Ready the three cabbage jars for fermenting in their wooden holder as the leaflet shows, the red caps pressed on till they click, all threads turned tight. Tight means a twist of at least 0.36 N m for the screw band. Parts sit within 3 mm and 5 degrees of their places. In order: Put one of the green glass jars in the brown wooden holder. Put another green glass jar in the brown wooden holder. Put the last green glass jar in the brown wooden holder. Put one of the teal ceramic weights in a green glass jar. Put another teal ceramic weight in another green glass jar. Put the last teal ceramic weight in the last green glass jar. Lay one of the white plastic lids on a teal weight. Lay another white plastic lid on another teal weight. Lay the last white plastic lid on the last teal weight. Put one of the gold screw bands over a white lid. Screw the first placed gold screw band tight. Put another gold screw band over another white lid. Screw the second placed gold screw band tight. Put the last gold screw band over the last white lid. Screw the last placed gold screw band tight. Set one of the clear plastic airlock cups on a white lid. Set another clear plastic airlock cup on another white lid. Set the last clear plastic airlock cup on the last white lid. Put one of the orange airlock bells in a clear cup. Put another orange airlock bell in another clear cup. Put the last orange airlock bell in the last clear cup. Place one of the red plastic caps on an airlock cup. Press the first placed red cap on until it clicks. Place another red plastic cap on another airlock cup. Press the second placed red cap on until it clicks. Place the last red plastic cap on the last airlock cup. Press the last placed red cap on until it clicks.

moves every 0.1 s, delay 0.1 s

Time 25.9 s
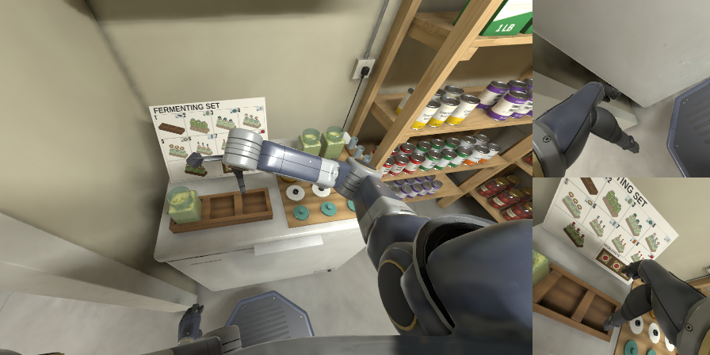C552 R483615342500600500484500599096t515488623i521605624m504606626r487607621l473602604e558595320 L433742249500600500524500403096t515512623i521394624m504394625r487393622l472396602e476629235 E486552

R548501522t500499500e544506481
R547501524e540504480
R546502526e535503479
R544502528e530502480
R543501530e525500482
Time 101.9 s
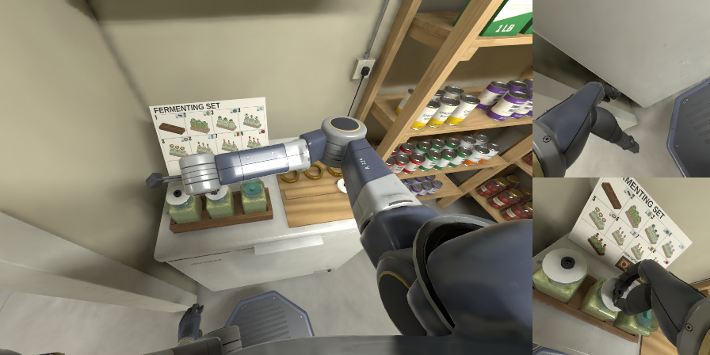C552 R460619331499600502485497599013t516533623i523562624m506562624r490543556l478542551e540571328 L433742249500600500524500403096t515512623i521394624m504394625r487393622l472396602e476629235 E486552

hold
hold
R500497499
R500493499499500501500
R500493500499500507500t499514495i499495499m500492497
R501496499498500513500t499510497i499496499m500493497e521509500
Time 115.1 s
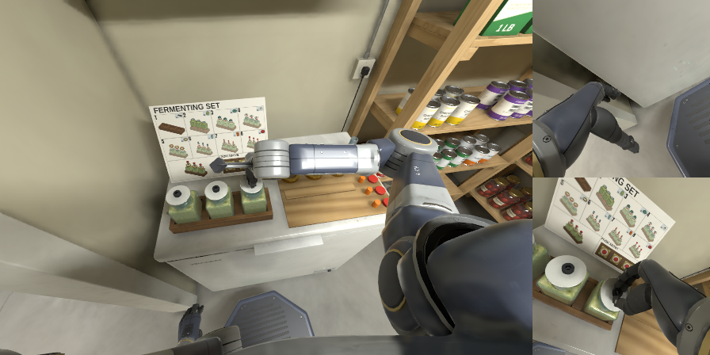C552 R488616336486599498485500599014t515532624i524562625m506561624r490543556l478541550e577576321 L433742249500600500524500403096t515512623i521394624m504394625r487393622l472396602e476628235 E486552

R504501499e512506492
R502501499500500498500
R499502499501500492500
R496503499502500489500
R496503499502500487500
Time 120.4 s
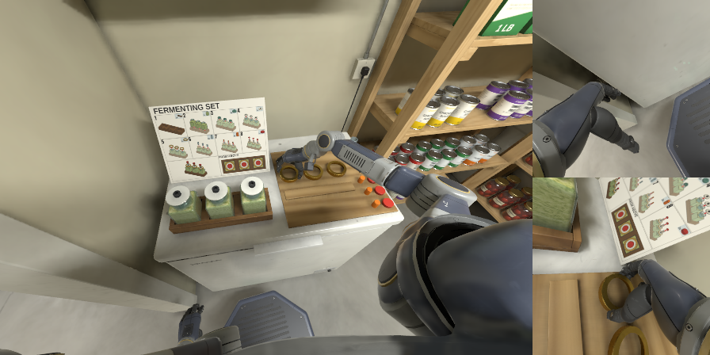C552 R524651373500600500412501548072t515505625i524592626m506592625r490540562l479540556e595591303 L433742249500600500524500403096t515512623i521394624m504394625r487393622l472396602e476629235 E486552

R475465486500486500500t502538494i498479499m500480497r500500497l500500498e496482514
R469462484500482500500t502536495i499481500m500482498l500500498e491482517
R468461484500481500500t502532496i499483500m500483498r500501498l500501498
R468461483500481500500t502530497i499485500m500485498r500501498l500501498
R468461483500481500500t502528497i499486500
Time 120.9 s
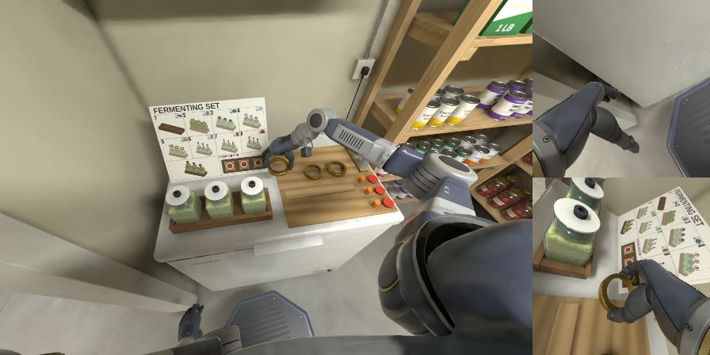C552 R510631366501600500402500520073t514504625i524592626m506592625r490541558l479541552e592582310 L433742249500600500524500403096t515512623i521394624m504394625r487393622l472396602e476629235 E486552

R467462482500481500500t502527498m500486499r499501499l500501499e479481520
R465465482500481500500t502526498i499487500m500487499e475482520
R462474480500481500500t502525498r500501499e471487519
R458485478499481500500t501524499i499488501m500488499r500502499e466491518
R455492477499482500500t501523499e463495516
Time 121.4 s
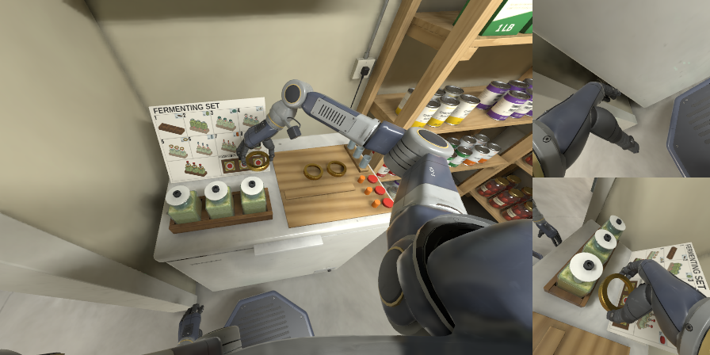C552 R490614356501600501401501484073t515504625i524592625m506592625r490542556l478542551e580573320 L433742249500600500524500403096t515512623i521394624m504394625r487393622l472396602e476628235 E486552

R454496476500482500500t501522499m500489499e459499514
R454499475500481500500t501525498m500488499e456498512
R454499475500481501500t501529498i498486500m500486499e453497510
R454499475500482501500e451496507
R453499475500482501500t501528498
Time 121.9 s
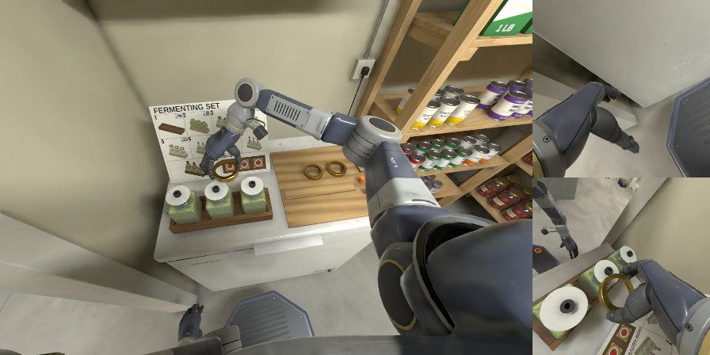C552 R465613344500600500413500450073t515504625i524592626m506591625r490543556l478542551e557571328 L433742249500600500524500403096t515512623i521394624m504394625r487393622l472396602e476629235 E486552

R454500476501482500500
R454499476501482500500
R455499476500482500500e441491489
R458499477500483501500t501527498i499487500m500487499
R469500483501487501500
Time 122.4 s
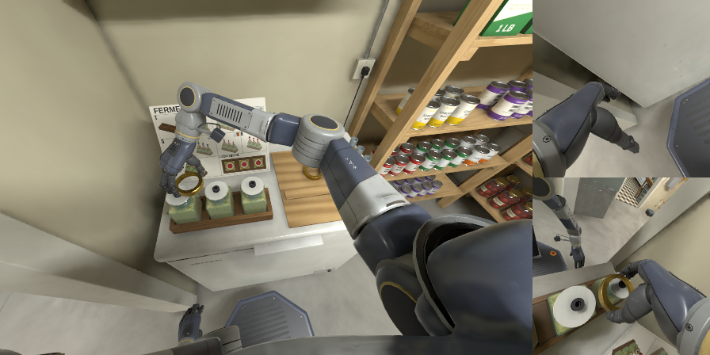C552 R439613331500600500436500423073t515503625i523592626m506591625r490543556l478542551e527568326 L433742249500600500524500403096t515512623i521394624m504394625r487393622l472396602e476629235 E486552

R481500488501491500500
R492499494
Rt501525499m501488499
R501500500
hold
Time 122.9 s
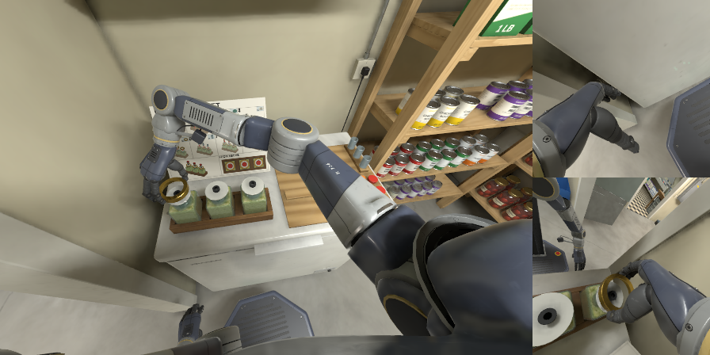C552 R432613327500600501445501417073t515503625i524592626m506591625r490543556l478542551e512567320 L433742249500600500524500403096t515512623i521394624m504394625r487393622l472396602e476629235 E486552

Rt501527498
R502500499500500501500t501529498m500487499
R504505500499500504500
R505509501499500507500
R505508501499500509500
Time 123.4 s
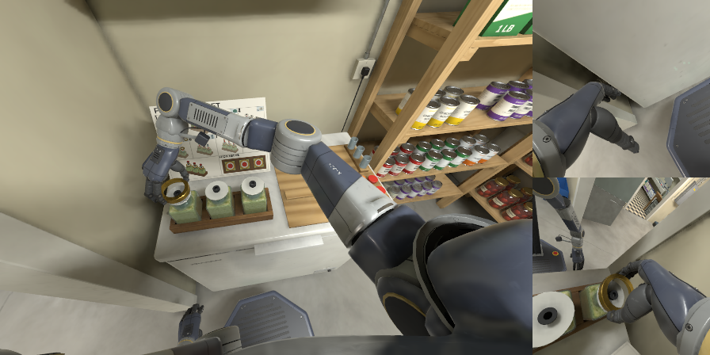C552 R432615327496600500445498417073t515503625i524592625m506591625r490543556l478542551e514568321 L433742249500600500524500403096t515512623i521394624m504394625r487393622l472396602e477629235 E486552

R505506500499500509500
R504505499499500508500
R502505499499500507500
R499503498499500505500
R496501498499500501500
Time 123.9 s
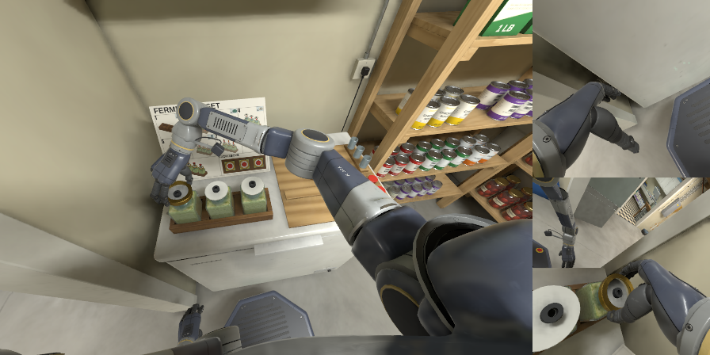C552 R433618328481598498446488417073t515503625i524592625m506591625r490543556l478542551e523576324 L433742249500600500524500403096t515512623i521394624m504394625r487393622l472396602e476629235 E486552

R496503498501500495500
R497504498502500490500
R498504498502500488500e478485493
R500503499502500490500
R501502500501500494500
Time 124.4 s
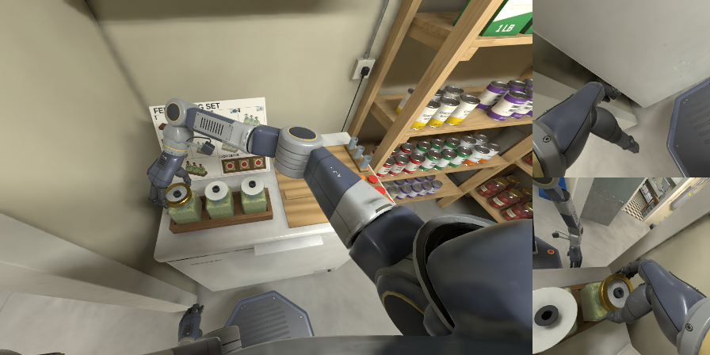C552 R432620327495600500445497417073t515503625i524592625m506591625r490543556l478542551e516572322 L433742249500600500524500403096t515512623i521394624m504394625r487393622l472396602e476629235 E486552

hold
hold
R501501499500509501500
R501501499500519500500
R502501499500529500500
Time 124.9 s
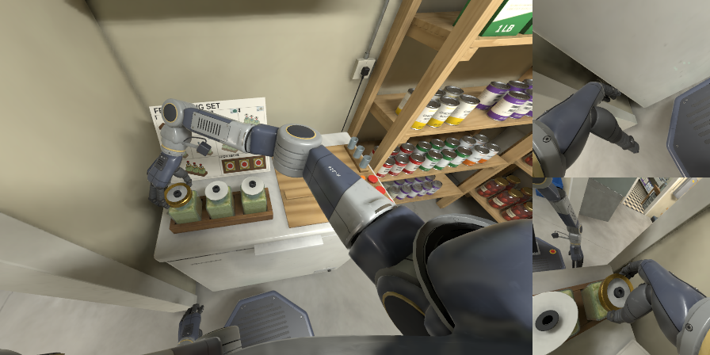C552 R432621327499600501437500422073t514503625i524592625m507591625r490543556l478542551e515571322 L433742249500600500524500403096t515512623i521394624m504394625r487393622l472396602e476629235 E486552

R502501500500536501500t503529497i498486500m500486498e540504513
R501501500500540501500
R501501499500541500500e529490508
R501501499500540501500t503527498
R501501499500538501500t503525499i499487501m500488499e513476505
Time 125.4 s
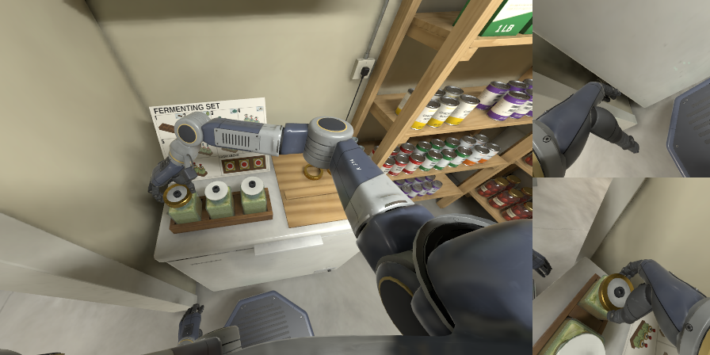C552 R432621327500600502402500480073t515504624i524592625m506592625r490543556l478542551e532571327 L433743249500600500524500403096t515512623i521394624m504394625r487393622l472396602e476629235 E486552

R501501499500536500500t502523499i499488500m500489499e503479502 Le501501501
R501501499500536500500t502521499i499489500m500490499
R500501499500537500500
R501501499500538500500i498490501
R501501499500542500500t501520500
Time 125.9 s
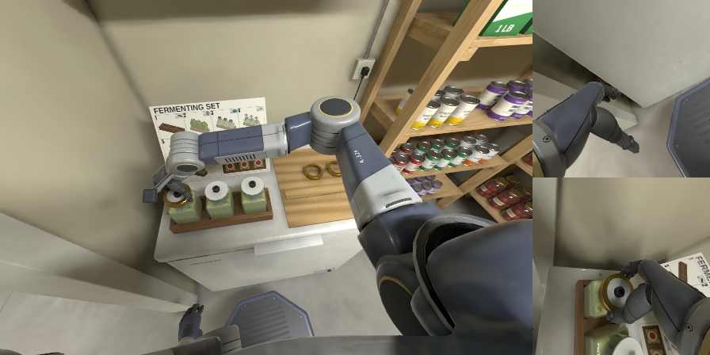C552 R432621327501600501412500548073t515503624i524592625m506591625r490543556l478542551e533560328 L433742249500600500524500403096t515512623i521394624m504394625r487393622l472396602e476629235 E486552

R500501499500548500500t501519500i499491501m500491500e463494489
R500501499501552500500i499490501
R500501499501553499500t502523499i499489500m500490499e451503479
R500501499500553499500t503527498i499488500m500488499
R500501499500553499500t503529498i499487500e453507471
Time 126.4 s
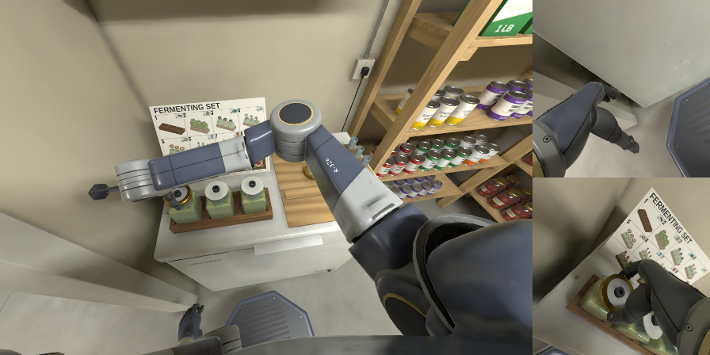C552 R432621327501600500485500599073t514502624i524591626m506591625r490543556l478542551e513559322 L433742249500600500524500403096t515512623i521394624m504394625r487393622l472396602e476629235 E486552

R501501499500550499500t504529498i499488500
R501501499500545499500t504527498i499489500
R501500499500537499500t505526499m500489499
R501500499500528499500t505524499i499490500m500490499
R501501499500517500500t502511501i499495501m500495500
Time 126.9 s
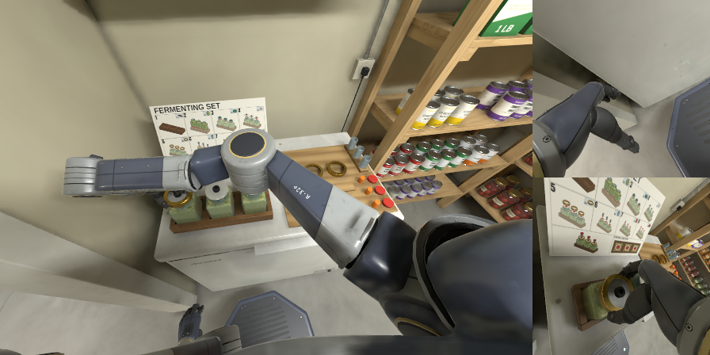C552 R432621327502600499562500579073t514503624i524591625m506591625r490543556l478542551e493563306 L433742249500600500524500403096t515512623i521394624m504394625r487393622l472396602e476629235 E486552

R501501499500507500500t499500500i500500501m501500500
Rt500498500i500501500m500501500
Rt501498500i500502500m500502500
Rt501497500i500504500m500504500
Rt501493500i500507500m500507500r500498502l500499502
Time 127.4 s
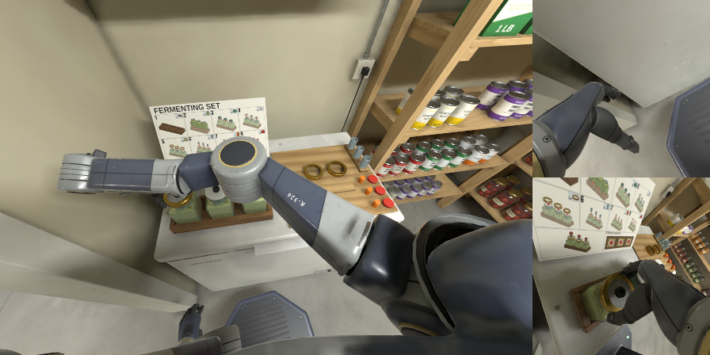C552 R432622327502600499570500572079t513500624i524594626m506593625r490543556l478542551e489564302 L433742249500600500524500403096t515512623i521394624m504394625r487393622l472396602e476629235 E486552

R502499499t501495500i500504500m500505500r500499504l501498503
Rr500498507l501498506
Rt501500500l500500504
Rr500500503l500500503
R501499499500494500500r500500502l500500502
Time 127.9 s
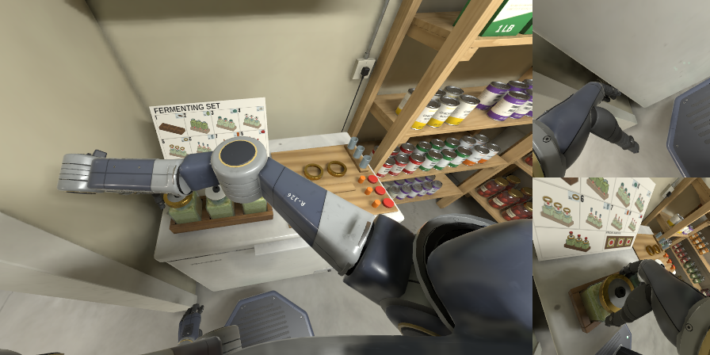C552 R432622327502600499570500572090t514494624i524599626m506599625r490541563l478540557e489564302 L433742249500600500524500403096t515512623i521394624m504394625r487393622l472396602e476629235 E486552

R501499499500486500500r500500502e512495513
R502499500500476500500
R502499500500467500500r500500502l500500501
R502499499500458501500r500499501e532491530
R502499499500452501500r500499501
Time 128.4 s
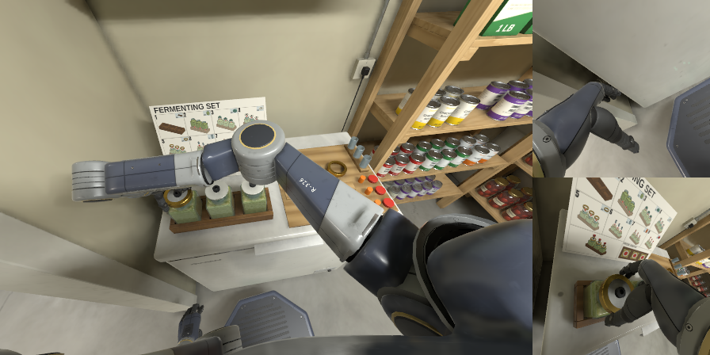C552 R432621327502600500533499594090t515494624i524599626m506599625r490541565l478540559e497562310 L433742249500600500524500403096t515512623i521394624m504394625r487393622l472396602e477628235 E486552

R502499499500449500500l501499501e543490528
R501500499500448500500
R501500499499448500500e548499522
R501499499499448500500e546501517
R501499499499451501500e540498512
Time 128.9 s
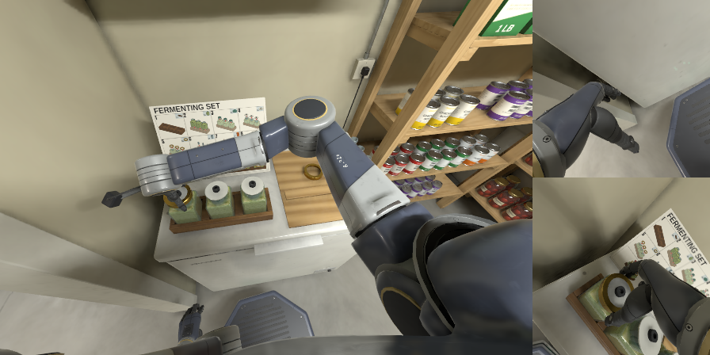C552 R432622327502600501440500580090t515494624i524599626m506599625r490540566l479539560e520559324 L433743249500600500524500403096t515512623i521394624m504394625r487393622l472396602e476629235 E486552

R500499499499456501500
R500498500500460501500e522506504
R500499501500463501500
R499499501499465501500
R500500500499465500500
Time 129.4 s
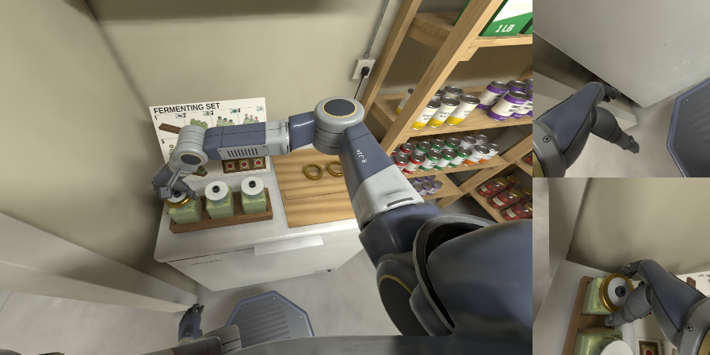C552 R432622327500600502401500514090t515494624i524599626m506599625r490540566l479539560e535561328 L433742249500600500524500403096t515512623i521394624m504394625r487393622l472396602e476629235 E486552

R500499500500463500500
R500499499500460501500
R500499499500459501500e472523490
R500500499501460500500
R501501498500463500500
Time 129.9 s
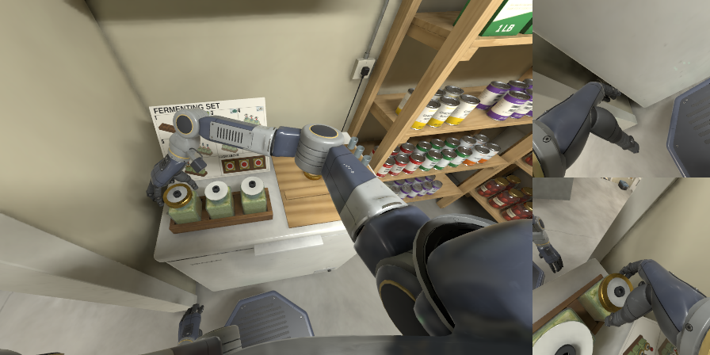C552 R432621327498600501417499445090t515494624i524599626m506599625r490540566l479539560e528574326 L433742249500600500524500403096t515512623i521394624m504394625r487393622l472396602e476629235 E486552

R500499499500470500500
R500499499501480500500t500507500i500495500m500493500
R501499499501490500500t500508501i500494500m500498500
Rt501515502i499495501m500493500r500500498l500500498
Rt500504500i500498500r500501500l500500499
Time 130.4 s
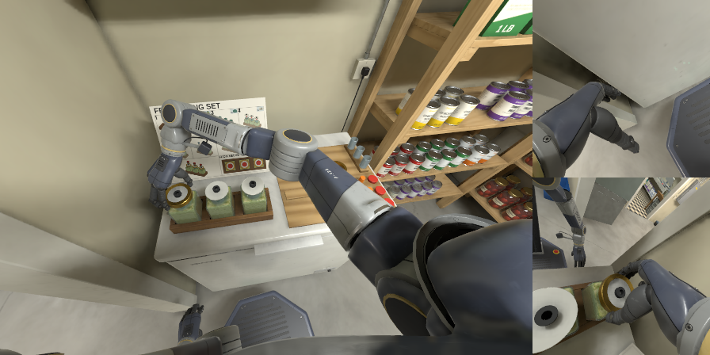C552 R432622327498600500445499416079t515500625i524594626m506595625r490540566l479539560e514573320 L433742249500600500524500403096t515512623i521394624m504394625r487393622l472396602e476629235 E486552

Rt500497499i500503499m500495500
Rt500508500i500497500m500494500r500501500
Rt501528499i499488501m500487499r500500497l500501498
Rt503545494i499479501m500480497l501500497
R501500499500504500500t503544493m500479496r500500497l501501497
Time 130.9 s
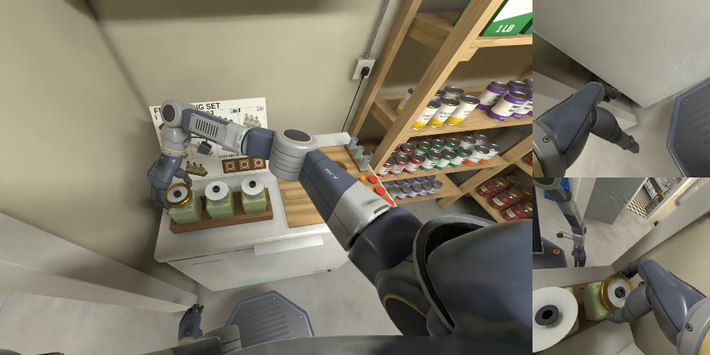C552 R432622327498600500445499416074t515503625i524592626m506592625r490541564l479539558e513573320 L433742249500600500524500403096t515512623i521394624m504394625r487393622l472396602e476629235 E486552

R501500499500512500500t503545491i498478499m500476495r500500497l501501498
R501500499500521500500m499476496r500500497l500500498
R501500499500531500500t503543492r500500497l500500498e534507512
R501500499501537500500t503541493i498480500m500478497r500500497l500500498
R501500499500540500500t502537495i499482500m500480497l500501498e533497510
